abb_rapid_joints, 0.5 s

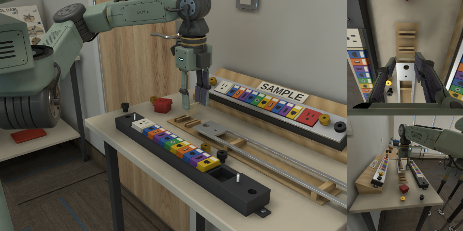R joints -54 105 74 116 -111 -98 25, 635 -46 86, 0 0 -100, 100 0 0, 44. Torso joints 613. Base. Camera 51 -738 438, 55 73 -40, 80 -61 -2
MoveAbsJ [-54.5,104.7,73.7,115.8,-110.5,-97.5,25.0], vmax, fine, tool0;
g_MoveTo 43.5;
Set_torso [612.5];
Set_base [0.0,0.0,0.0];

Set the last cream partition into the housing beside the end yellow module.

MoveAbsJ [-42.6,110.5,71.5,120.1,-117.1,-94.5,8.0], vmax, fine, tool0;
g_MoveTo 33.7;
Set_torso [613.6];
Set_base [-0.1,0.0,0.0];
